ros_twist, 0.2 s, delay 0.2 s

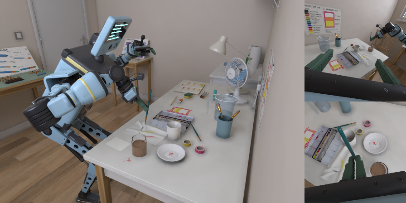R 515 -335 195, 59 17 -79, 28 -96 0, 6. L 419 236 342, 48 -86 -19, -88 -48 -6, 110. Base. Camera 674 -1133 573, -14 91 -39, 99 15 -1

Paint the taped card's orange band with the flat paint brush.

right_twist: {linear: {x: 0.050, y: 0.280, z: -0.049}, angular: {x: 0.06, y: -0.19, z: -0.42}}
right_gripper: {position: 0.000}
left_twist: {linear: {x: 0.000, y: 0.000, z: 0.000}, angular: {x: 0.00, y: 0.00, z: 0.00}}
left_gripper: {position: 0.110}
cmd_vel: {linear: {x: 0.000, y: 0.000}, angular: {z: 0.00}}
